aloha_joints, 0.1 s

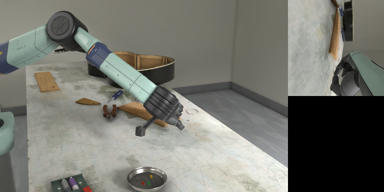R joints -65 68 -32 56 -90 -90 7, 306 647 31, -12 69 -71, -99 -4 13, 0, tips 18 38 107, 19 53 108, 7 44 67, -10 41 59, -21 41 54. Camera 1204 205 473, -89 31 -32, 33 94 -1
[-1.136, 1.188, -0.557, 0.976, -1.577, -1.579, 0.117, 0.00, 0.018, 0.038, 0.107, 0.019, 0.053, 0.108, 0.007, 0.044, 0.067, -0.010, 0.041, 0.059, -0.021, 0.041, 0.054]

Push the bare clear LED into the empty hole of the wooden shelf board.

[-1.197, 1.111, -0.571, 1.111, -1.549, -1.475, 0.263, 0.00, 0.018, 0.040, 0.106, 0.020, 0.051, 0.107, 0.007, 0.044, 0.067, -0.010, 0.041, 0.059, -0.021, 0.041, 0.054]
